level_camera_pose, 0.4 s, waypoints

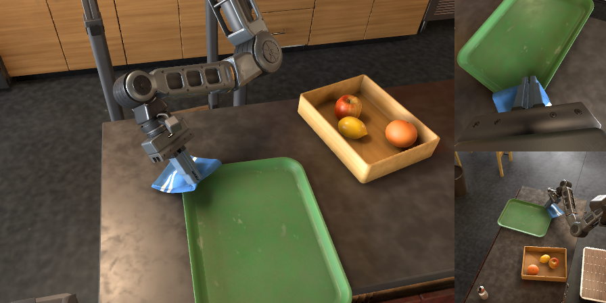R -73 689 581, 51 76 -41, -63 1 -78, 4. Camera 750, 0 72 69, 100 0 0
R482672395551576459437501422004

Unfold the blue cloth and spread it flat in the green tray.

R492672385563573475463501407007
